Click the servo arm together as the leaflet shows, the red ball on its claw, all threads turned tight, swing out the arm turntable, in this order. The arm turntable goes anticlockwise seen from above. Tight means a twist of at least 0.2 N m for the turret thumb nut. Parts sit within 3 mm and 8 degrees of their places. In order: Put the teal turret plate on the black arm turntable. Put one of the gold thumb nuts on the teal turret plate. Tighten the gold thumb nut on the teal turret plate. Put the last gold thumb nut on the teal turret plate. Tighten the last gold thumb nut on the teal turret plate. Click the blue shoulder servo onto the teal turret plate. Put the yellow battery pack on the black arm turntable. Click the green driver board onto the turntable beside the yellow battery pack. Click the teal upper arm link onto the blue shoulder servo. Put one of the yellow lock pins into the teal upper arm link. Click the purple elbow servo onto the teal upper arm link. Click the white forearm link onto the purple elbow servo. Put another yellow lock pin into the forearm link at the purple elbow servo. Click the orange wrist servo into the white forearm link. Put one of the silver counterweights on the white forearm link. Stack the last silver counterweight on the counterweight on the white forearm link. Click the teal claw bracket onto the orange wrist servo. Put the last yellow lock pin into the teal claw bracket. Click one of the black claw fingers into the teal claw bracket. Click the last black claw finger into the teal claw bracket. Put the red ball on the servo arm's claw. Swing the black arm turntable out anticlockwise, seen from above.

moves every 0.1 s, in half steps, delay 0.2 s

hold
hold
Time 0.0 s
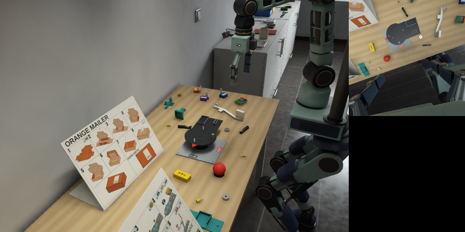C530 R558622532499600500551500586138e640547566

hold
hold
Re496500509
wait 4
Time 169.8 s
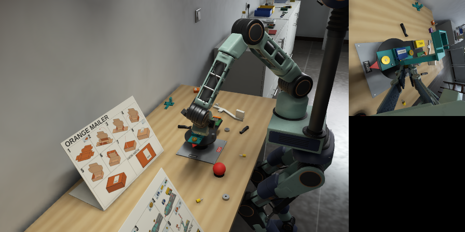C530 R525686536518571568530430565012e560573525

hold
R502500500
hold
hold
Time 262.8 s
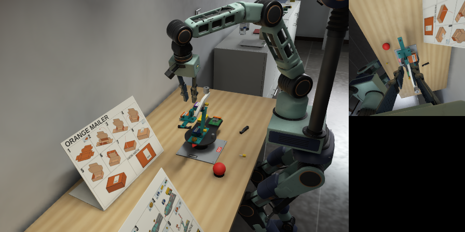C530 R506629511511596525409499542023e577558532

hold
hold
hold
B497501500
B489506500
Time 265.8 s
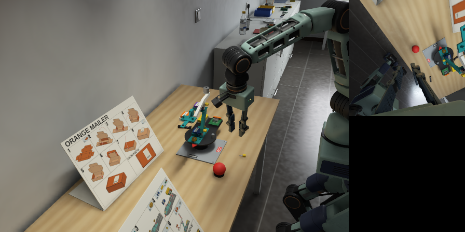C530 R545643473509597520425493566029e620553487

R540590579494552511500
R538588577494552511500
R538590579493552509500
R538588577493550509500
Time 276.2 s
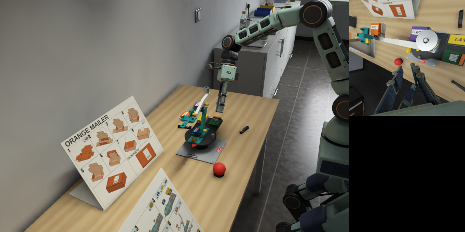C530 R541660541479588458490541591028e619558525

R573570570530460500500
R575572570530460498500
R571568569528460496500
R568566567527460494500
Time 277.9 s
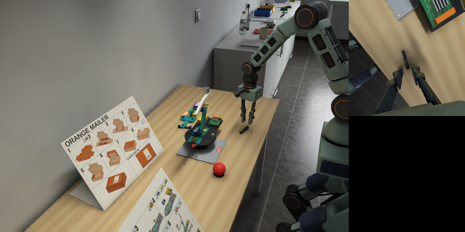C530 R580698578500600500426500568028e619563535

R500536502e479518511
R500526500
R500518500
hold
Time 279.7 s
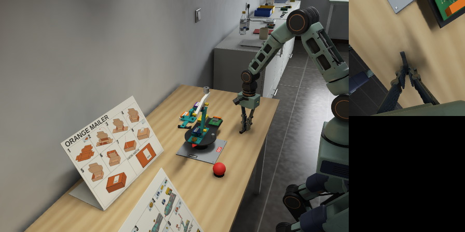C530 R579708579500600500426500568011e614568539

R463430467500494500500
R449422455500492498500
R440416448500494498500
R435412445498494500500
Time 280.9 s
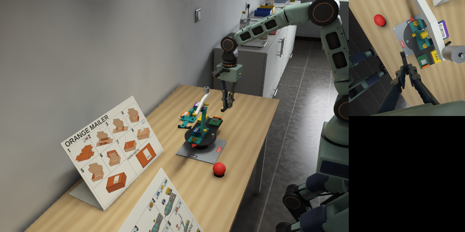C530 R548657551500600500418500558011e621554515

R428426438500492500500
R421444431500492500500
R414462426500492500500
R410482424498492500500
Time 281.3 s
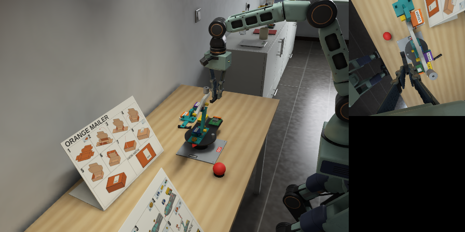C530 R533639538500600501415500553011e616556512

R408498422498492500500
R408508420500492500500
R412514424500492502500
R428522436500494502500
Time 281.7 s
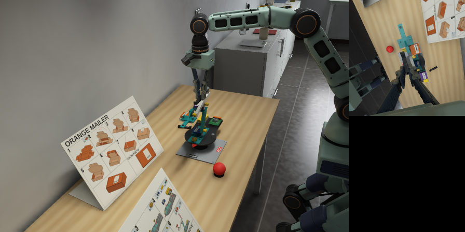C530 R515633521501600500412501548011e601565509

R444528452500494502500
R468528474
R487524492
R498514498
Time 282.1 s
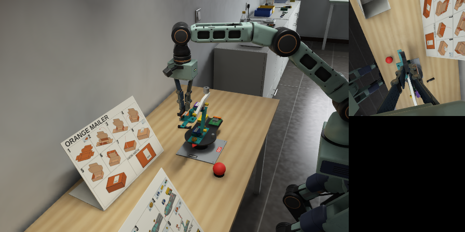C530 R499637507501600501410500543011e585578504

hold
R500500500500498500500
hold
hold
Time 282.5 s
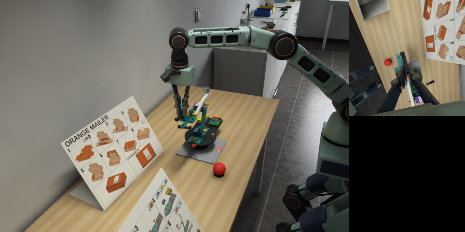C530 R497640505500600501410500543011e585579504

R500506502498500500500
R500510502498498502500
R500510502
R500506500
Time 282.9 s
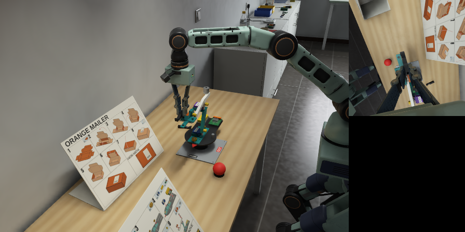C530 R497641506500600500409500542011e585579504

R500506500
R500506500
R500506500
R500506500
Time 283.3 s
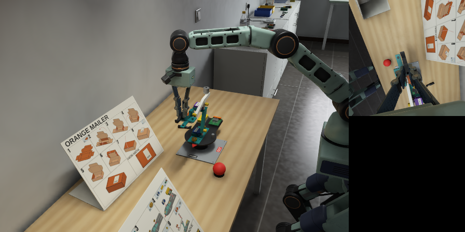C530 R497642506499600500409499541011e585578504

hold
hold
R500498502
R500492502
hold
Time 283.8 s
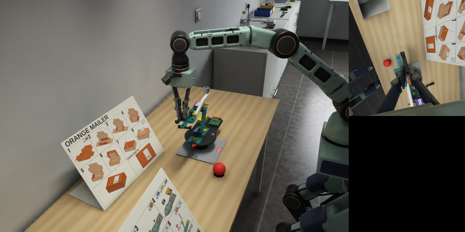C530 R497643506499600500409499541011e586578504

R502498500500502500500
hold
hold
R500504500
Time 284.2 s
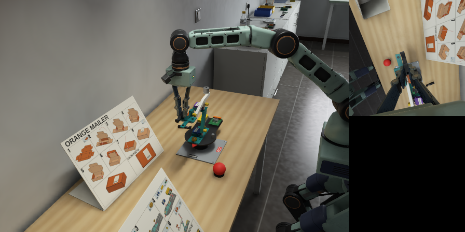C530 R498642506499600500409499542011e586578504

R500506500
R500506500
R500506500
hold
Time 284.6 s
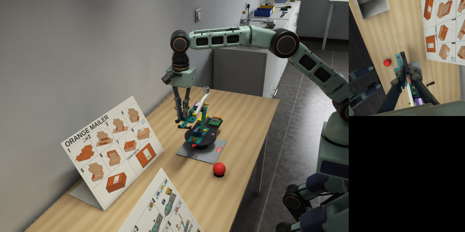C530 R498643506499600500409499542011e586578504

hold
R500500500
R500494502
R498494502
hold
R498500500
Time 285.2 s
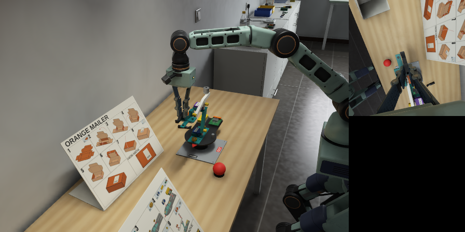C530 R498642506499600500409499542011e586578504

R498502500
R498504500
R500506500
R500506500
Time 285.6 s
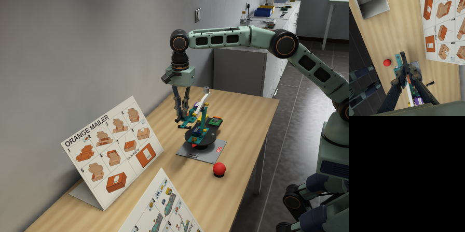C530 R497642506499600500409499542011e585579504

R500508500
hold
hold
R500502500
R500496500
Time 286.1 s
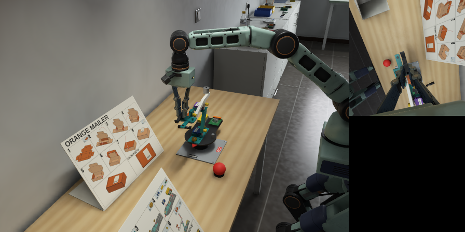C530 R497643506499600500409499542011e585579504

R500494498
R501496496
R501500496
R500502498
R500504500
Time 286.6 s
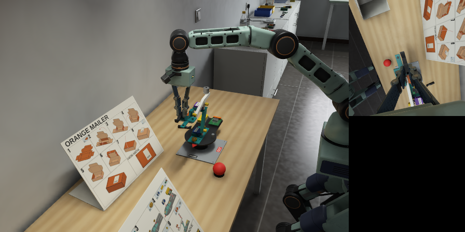C530 R497642506499600500409499542011e585579504

R500506500
R500506500
R500506500
hold
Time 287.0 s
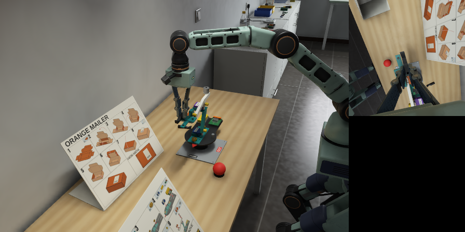C530 R497643505499600500409499542011e585578504

hold
hold
R498508500
R500514500
R500518500
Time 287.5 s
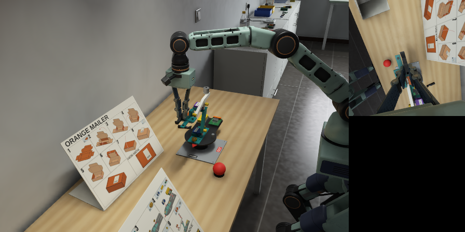C530 R497644506499600500409499542011e585578504

R500514500
R500518500
R500522500
R500522500
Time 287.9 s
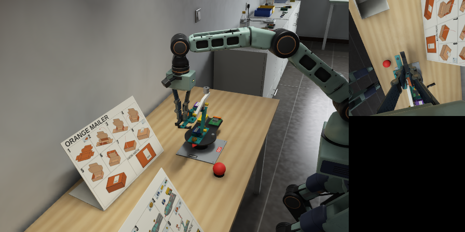C530 R497646505499600500409499542011e586578504

hold
R498510502
R498502502
R498502500
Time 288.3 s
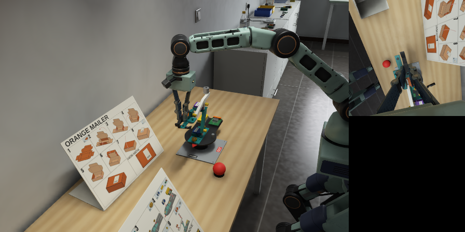C530 R497646505499600501409499542011e586578504

R500502500
hold
hold
R498498500
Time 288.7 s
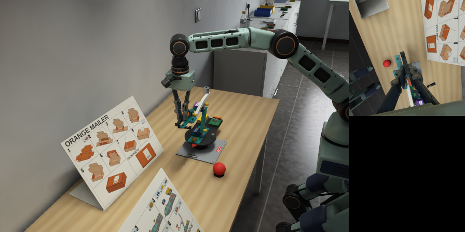C530 R497646506500600500409499542011e585579504

R498494500
R500492500
R500494498
hold
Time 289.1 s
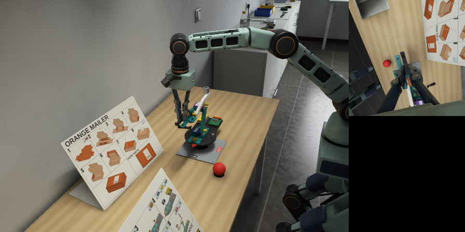C530 R497645506500600500409500542011e585579504

hold
R500500498502500500510
R500502498
hold
hold
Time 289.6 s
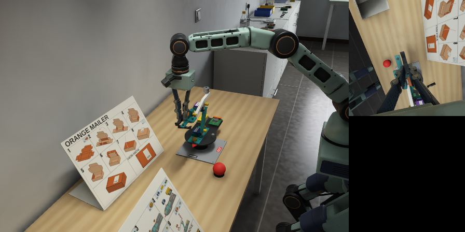C530 R497645505499600500409499542015e585578504

R500502500
R500502500
hold
hold
R500478502500502500500
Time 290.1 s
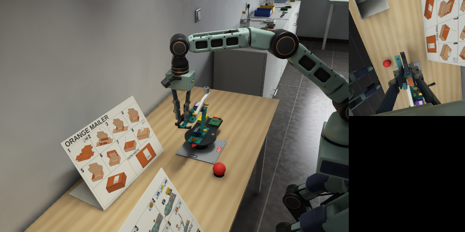C530 R497646505500600500409499542021e585579504

R501458506500506502500
R501462520498522502500
R502478538498542502500
R500488557501560504500
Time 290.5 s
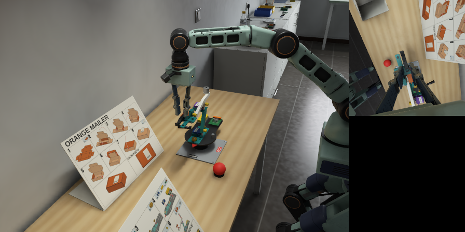C530 R497640506499600500411499546021e586578504

R501490564501572504506
R504492566499574504500
R502496568497574505500
R502494568497576507500
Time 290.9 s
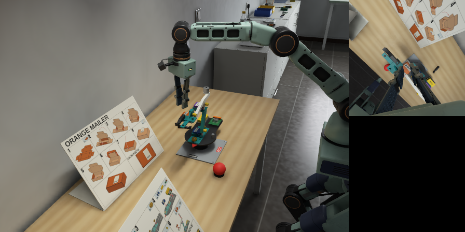C530 R498637519496600501442497581025e587578507

R502498566497576507500
R503502562497574505500
R503508560497574505500
R500514559495576507500
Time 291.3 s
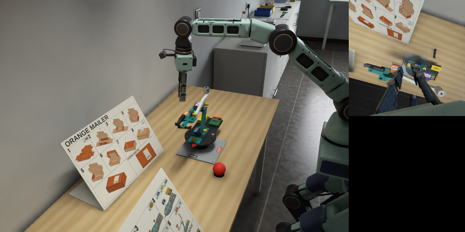C530 R498636534493600501496499600027e588577512

R502520554495576507500
R502526552495574505500
R501532548493574505500
R501542546493576507500
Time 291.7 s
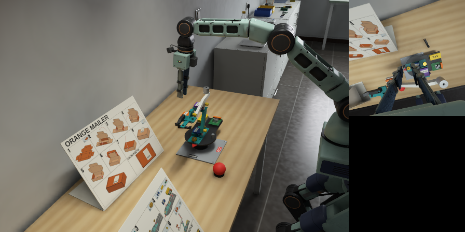C530 R499640546489599502551504586027e588578515

R502546542493576507500
R502550538491574507500
R502554538491574507500
R502556538491574507500
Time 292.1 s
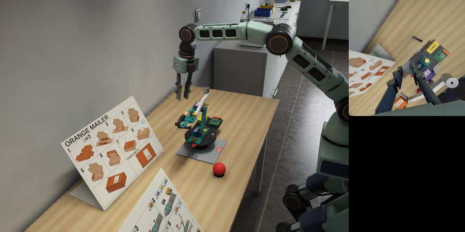C530 R499649556486599502589511544027e588579517

R501556536491574507500e490512497
R501556536489574508500e488514498
R501556536489574508500
R502556538489572508500
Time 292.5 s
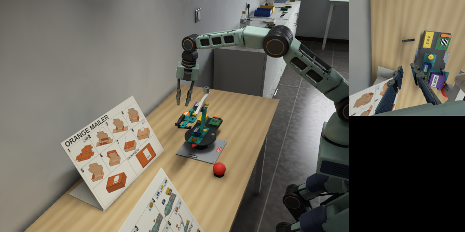C530 R499662564483598503598518489027e587581518

R501556536487574508500
R501556536485574508500
R502558538485574508500
R501558536485572508500
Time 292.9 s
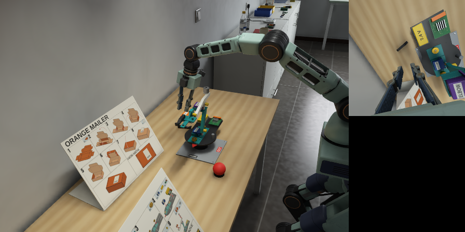C530 R499674572479598503575518436027e584585520

R501556536485574508500
R501556536485572508500
R501554534485568508500
R500546530487560506500
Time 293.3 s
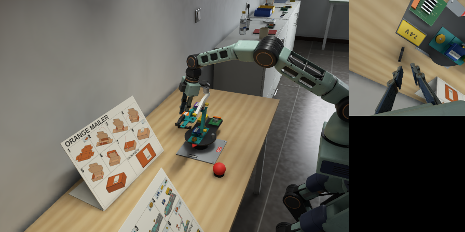C530 R500687580476597504528511405027e581592523

R500536524489548506500
R500524516493532505500
R501514510496518503500
R501506504498508500500
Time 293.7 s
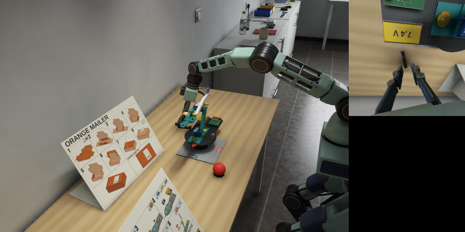C530 R500696586473596505487501401027e578599526

hold
hold
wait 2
R494516501
R488532504500502502500
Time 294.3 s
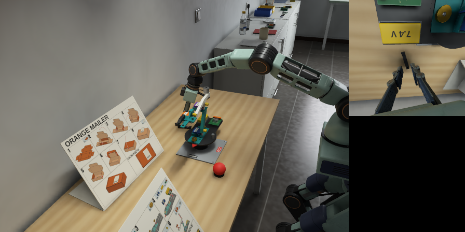C530 R500698587473596505481500402027e578600527

R486538504
R488532504
R492526501
R494518501
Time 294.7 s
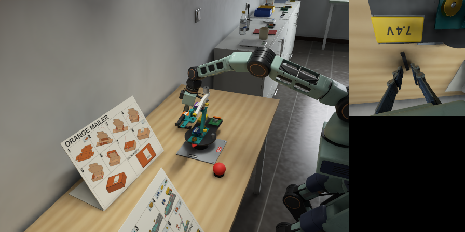C530 R498703588473596505480500402027e576604528

R498508500
hold
hold
hold
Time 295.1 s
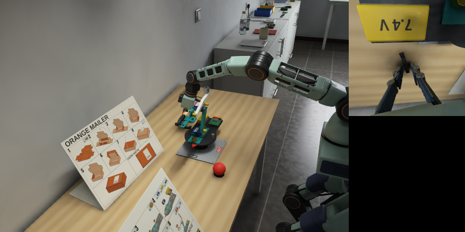C530 R496707588473596505480500402027e575608529

R500500500500500500472
hold
hold
hold
hold
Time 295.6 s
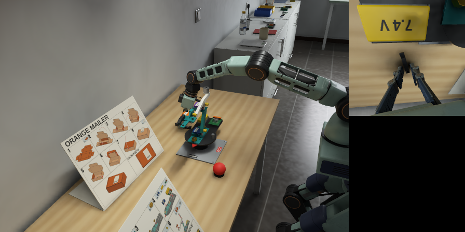C530 R496707588473596505480500402020e575608529

hold
hold
hold
R500476498502496500500
R501452496504490497500
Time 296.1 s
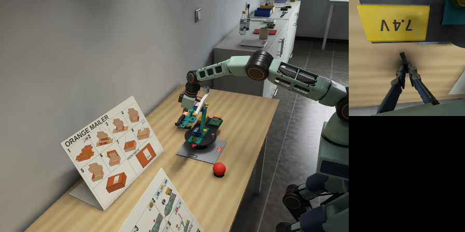C530 R497707588472596505480500402011e575608529

R502440484509474495500
R502444471515454492500
R502440461519438489500
R504436459520430487500
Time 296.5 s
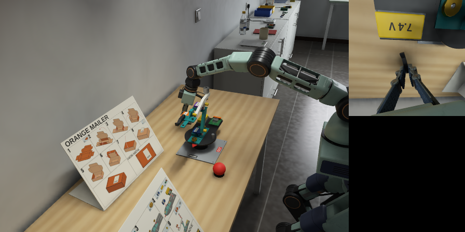C530 R497699587473596506490503401011e576602527

R506438457518428487500
R506440457518430487500
R504438457518430485500
R504438457518428483500
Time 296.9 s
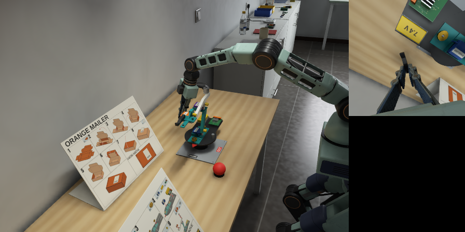C530 R498685578477597508540517410011e579592520

R504438457516426484500
R504438459514430486500
R504438459514430484500
R504440457514428484500
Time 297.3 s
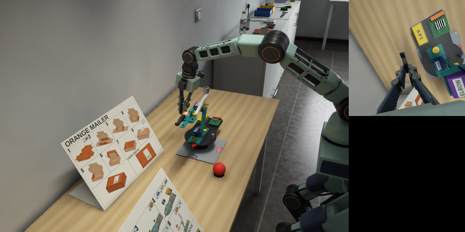C530 R499672568483598511583521448011e583584514

R504440457512428482500
R504438457512428482500
R504438457510426482500
R504438457509426480500
